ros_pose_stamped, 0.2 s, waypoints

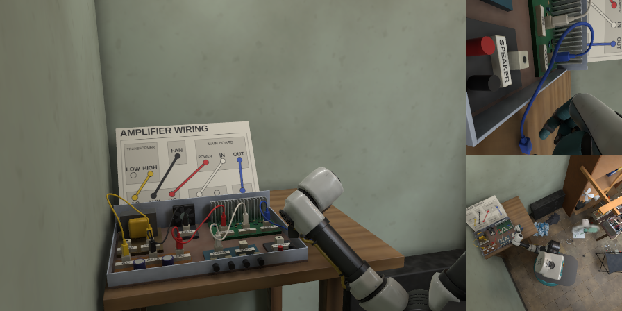R 475 -349 35, -29 -60 -75, 90 -43 0, 11, tips 15 28 125, 15 65 126, 6 44 74, -10 40 66, -21 39 60. Base. Camera 212 558 440, 48 -85 -22, -87 -49 -2
pose: {position: {x: 0.4750, y: -0.3489, z: 0.0348}, orientation: {x: 0.790, y: 0.501, z: -0.300, w: 0.188}}
gripper: {position: 0.0112}
thumb: {thumb_x: 0.0148, thumb_y: 0.0283, thumb_z: 0.1247}
index: {index_x: 0.0153, index_y: 0.0652, index_z: 0.1257}
middle: {middle_x: 0.0062, middle_y: 0.0436, middle_z: 0.0744}
ring: {ring_x: -0.0098, ring_y: 0.0404, ring_z: 0.0657}
little: {little_x: -0.0210, little_y: 0.0389, little_z: 0.0595}
base: {forward: 0.0000, left: 0.0000, turn_left: 0.000}

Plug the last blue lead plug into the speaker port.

pose: {position: {x: 0.4751, y: -0.3510, z: 0.0199}, orientation: {x: 0.790, y: 0.501, z: -0.300, w: 0.188}}
gripper: {position: 0.0115}
thumb: {thumb_x: 0.0146, thumb_y: 0.0280, thumb_z: 0.1247}
index: {index_x: 0.0150, index_y: 0.0657, index_z: 0.1259}
middle: {middle_x: 0.0061, middle_y: 0.0437, middle_z: 0.0746}
ring: {ring_x: -0.0099, ring_y: 0.0405, ring_z: 0.0658}
little: {little_x: -0.0207, little_y: 0.0388, little_z: 0.0595}
base: {forward: 0.0001, left: 0.0000, turn_left: 0.000}
